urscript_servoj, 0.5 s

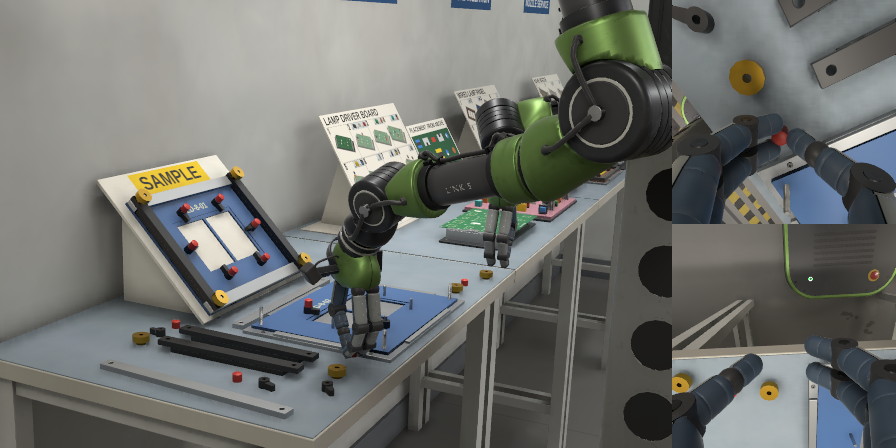R joints -21 -41 118 -37 -92 -67, 184 -252 82, 0 0 -100, -4 100 0, 32, tips 0 -25 145, 12 24 146, -12 24 146. L joints -18 -32 104 17 -35 154, 282 135 25, 0 0 -100, 84 -55 0, 3, tips 0 11 145, 12 -9 146, -12 -9 147. Torso joints 788. Base. Camera -227 1228 468, 43 -87 -22, -89 -45 3
servoj([-0.3751, -0.7174, 2.0676, -0.6517, -1.6055, -1.1708]) # right
rq_move(190) # right
set_thumb([0.000, -0.025, 0.145]) # right
set_index([0.012, 0.024, 0.146]) # right
set_middle([-0.012, 0.024, 0.146]) # right
servoj([-0.3166, -0.5550, 1.8236, 0.2952, -0.6060, 2.6932]) # left
rq_move(249) # left
set_thumb([0.000, 0.011, 0.145]) # left
set_index([0.012, -0.009, 0.146]) # left
set_middle([-0.012, -0.009, 0.147]) # left
set_torso([0.788])
set_base([0.000, 0.000, 0.0000])

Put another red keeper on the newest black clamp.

set_thumb([0.000, -0.025, 0.146]) # right
set_index([0.012, 0.024, 0.147]) # right
servoj([-0.6620, -0.3973, 1.8270, 0.1878, -0.7531, 2.8532]) # left
rq_move(255) # left
set_thumb([0.000, 0.008, 0.144]) # left
set_index([0.012, -0.007, 0.145]) # left
set_middle([-0.012, -0.006, 0.146]) # left
set_base([0.000, 0.000, 0.0002])
